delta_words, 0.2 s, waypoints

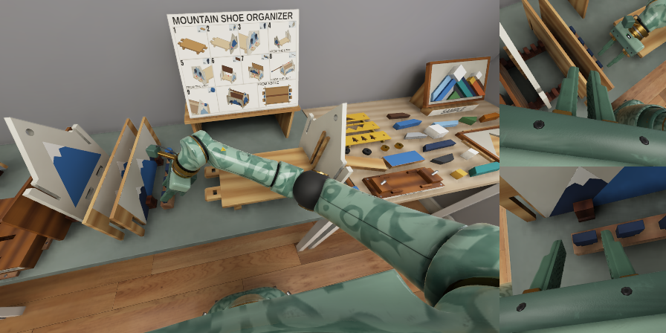R -259 451 263, -65 75 -12, -19 -1 98, 44. L -461 171 152, 42 64 64, 83 0 -55, 12. Base. Camera 532, 0 78 62, 100 0 0

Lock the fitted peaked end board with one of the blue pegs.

R left 4 down 14 tipaway 0 L right 0 B500500500
